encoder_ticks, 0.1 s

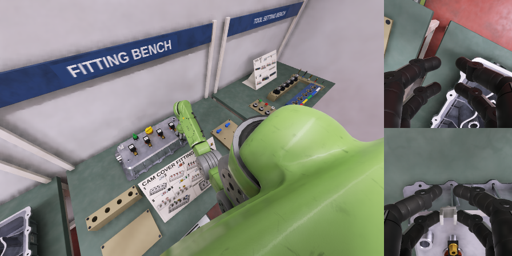R joints 14 -10 63 51 132 132 27, 500 -306 112, 0 0 -100, -1 100 0, 12, tips 19 -14 147, 18 14 146, -18 16 147, -18 -16 147. L joints 76 -51 90 72 56 -143 -86, 152 490 167, -1 0 -100, -41 91 0, 16, tips 18 16 147, 18 -16 147, -18 -16 147, -18 17 147. Torso joints 847. Base. Head -38 52. Camera 92 -46 814, 49 -38 -78, -61 -79 0
2212,1939,2767,2626,3547,3547,2350,12,19,-14,147,18,14,146,-18,16,147,-18,-16,147,2914,1468,3070,2864,2686,419,1075,16,18,16,147,18,-16,147,-18,-16,147,-18,17,147,847,0,0,2048,1616,2635

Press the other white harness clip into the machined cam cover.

2130,1945,2759,2638,3534,3567,2413,12,19,-14,147,18,15,147,-18,1,141,-18,-1,141,2915,1468,3070,2864,2687,418,1074,17,19,16,147,18,-17,147,-18,-16,147,-18,17,147,848,0,0,2048,1617,2635
